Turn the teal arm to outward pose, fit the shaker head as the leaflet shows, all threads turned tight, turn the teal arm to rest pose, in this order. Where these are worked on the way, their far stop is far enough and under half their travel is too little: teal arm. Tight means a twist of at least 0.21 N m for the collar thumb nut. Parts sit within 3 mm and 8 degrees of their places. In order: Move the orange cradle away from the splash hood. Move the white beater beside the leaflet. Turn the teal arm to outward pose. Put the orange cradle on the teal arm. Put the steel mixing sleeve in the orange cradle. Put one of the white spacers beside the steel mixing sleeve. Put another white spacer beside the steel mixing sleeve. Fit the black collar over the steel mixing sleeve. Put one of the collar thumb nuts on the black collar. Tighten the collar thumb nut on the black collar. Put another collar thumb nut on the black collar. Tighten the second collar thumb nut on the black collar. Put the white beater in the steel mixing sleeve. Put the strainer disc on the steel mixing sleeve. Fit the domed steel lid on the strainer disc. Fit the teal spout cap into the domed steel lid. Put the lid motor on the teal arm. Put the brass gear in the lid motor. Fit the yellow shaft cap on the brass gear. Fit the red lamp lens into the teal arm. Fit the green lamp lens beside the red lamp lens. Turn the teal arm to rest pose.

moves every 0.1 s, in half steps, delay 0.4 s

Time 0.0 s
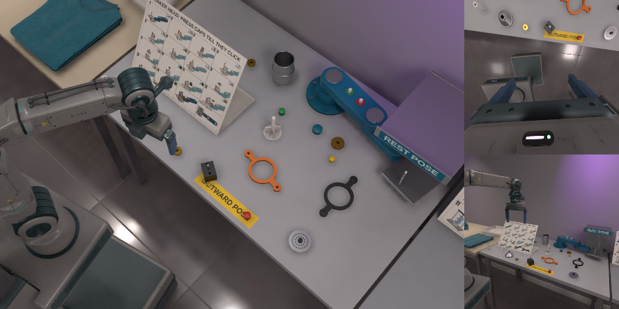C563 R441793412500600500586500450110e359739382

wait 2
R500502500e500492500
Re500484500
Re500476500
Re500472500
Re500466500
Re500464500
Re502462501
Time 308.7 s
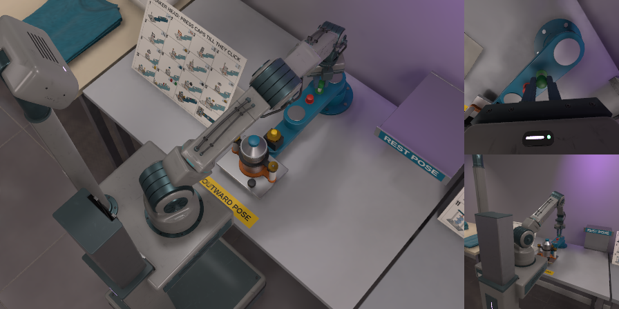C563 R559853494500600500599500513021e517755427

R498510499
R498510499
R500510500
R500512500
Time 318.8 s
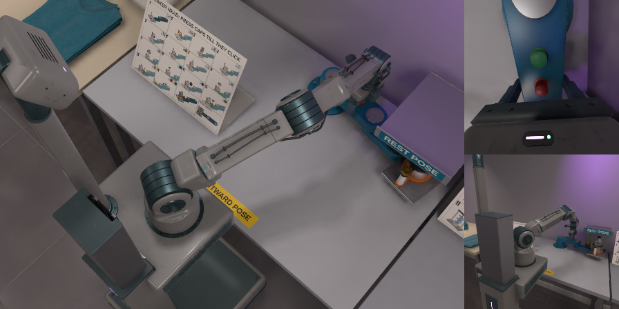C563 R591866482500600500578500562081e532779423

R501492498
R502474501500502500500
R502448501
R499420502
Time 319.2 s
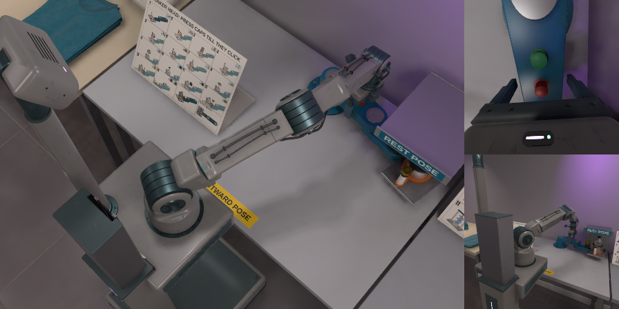C563 R591866482500600500578500562105e532779423

R494400494
R483396482
R471406467500500500506
R461428458
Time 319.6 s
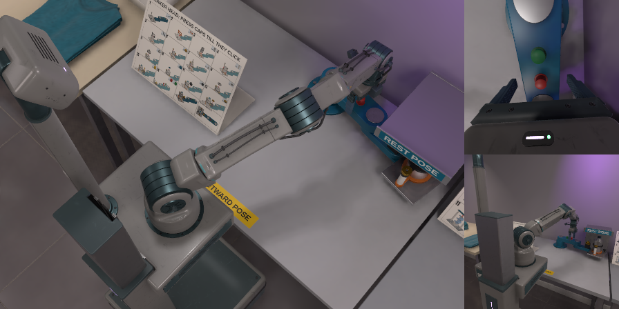C563 R591858483500600500579500562105e531777423

R459450457
R468470468
R481482481
hold
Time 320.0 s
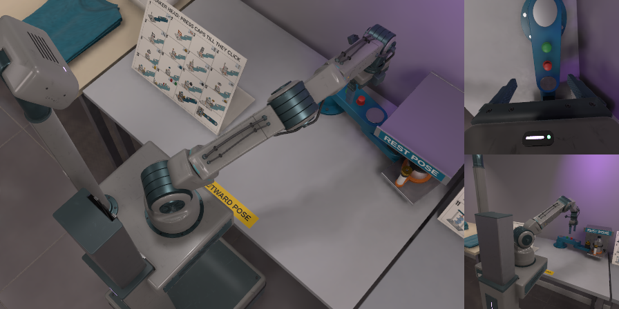C563 R587837478501600500579499562110e527763418

R498498499
hold
hold
hold
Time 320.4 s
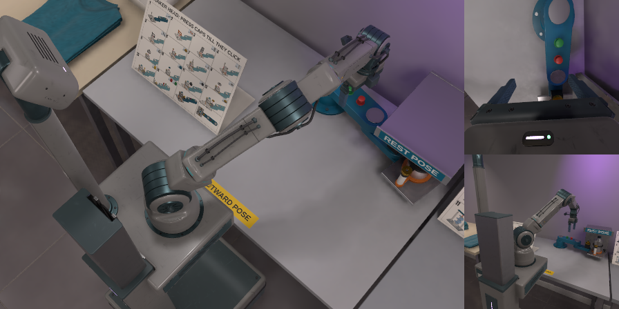C563 R581832472501600500579499562110e521752410

hold
hold
hold
hold
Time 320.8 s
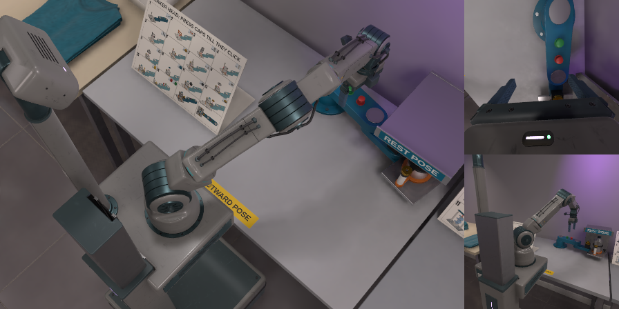C563 R581831471501600500579499562110e521752410

hold
hold
hold
hold
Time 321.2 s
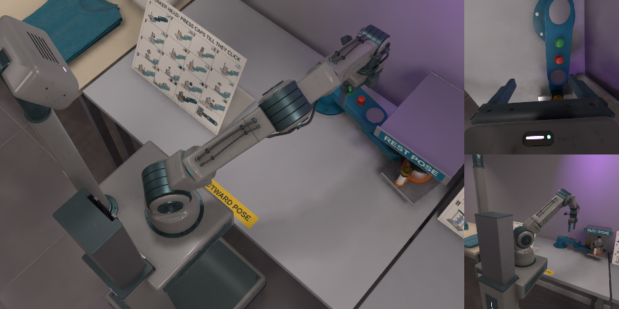C563 R581831472501600500579499562110e521752410

done
